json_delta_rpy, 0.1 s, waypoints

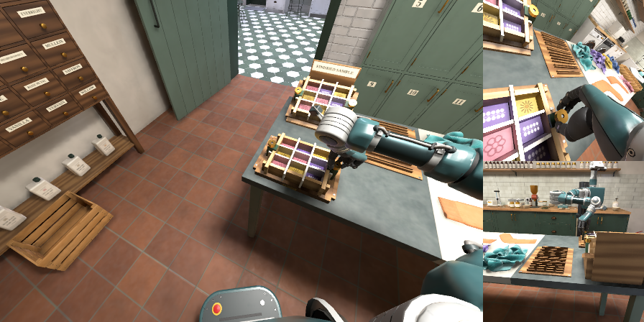R 455 -362 88, -1 -1 -100, 18 -98 0, 20, tips 14 29 124, 25 62 125, 5 65 125, -10 43 56, -22 42 51. Base. Camera 129 -13 554, 62 -6 -78, -10 -99 0

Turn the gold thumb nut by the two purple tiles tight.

{"arm": {"position": {"x": 0.2, "y": 0.1, "z": 1.2}, "rotation": {"roll": -0.2, "pitch": 0.1, "yaw": -0.4}, "grip": 0.07, "thumb": {"thumb_x": -1.0, "thumb_y": 0.0, "thumb_z": 0.0}, "index": {"index_x": -1.0, "index_y": 0.0, "index_z": 0.0}, "middle": {"middle_x": 1.0, "middle_y": 2.0, "middle_z": 0.0}, "ring": {"ring_x": -0.1, "ring_y": 0.2, "ring_z": -0.1}, "little": {"little_x": 0.3, "little_y": 0.1, "little_z": 0.0}}, "base": {"forward": 0.1, "left": -0.8, "turn_left": 0.0}}
